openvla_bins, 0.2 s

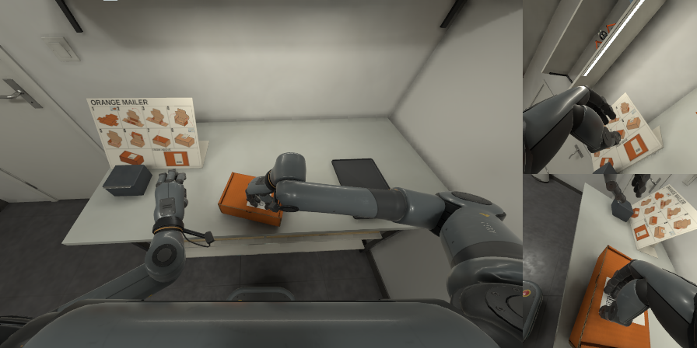R 0 103 597, 15 67 73, -87 -27 42, 24, tips 16 27 124, 25 66 125, 6 67 125, -14 67 121. L -241 33 527, -25 -24 94, 7 96 27, 23, tips 17 -27 124, 25 -67 125, 6 -67 125, -14 -67 121. Base. Head 0 52. Camera 1445, 0 -62 -79

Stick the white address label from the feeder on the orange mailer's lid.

129 116 114 129 127 129 81 128 127 128 128 129 128 128 129 128 128 129 128 128 128 128 128 128 128 62 128 128 128 128 128 128 128 128 128 128 128 128 128 128 128 128 128
